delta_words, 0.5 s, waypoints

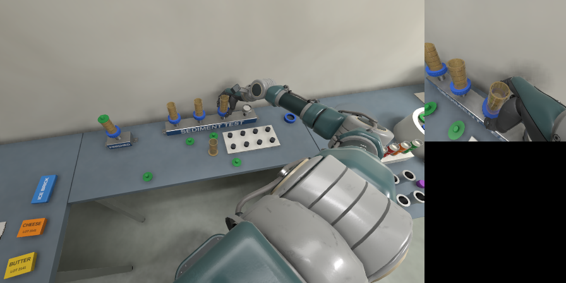R 48 614 558, -40 90 -16, -39 0 92, 50, tips 15 11 124, 24 75 126, 6 76 126, -10 40 66, -21 39 60. Base. Head -38 58. Camera 709, 0 85 53, 100 0 0

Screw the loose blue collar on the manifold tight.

R right 3 near 2 cw 33 close 17t501519498i499490498m500490497r500500497l500500497
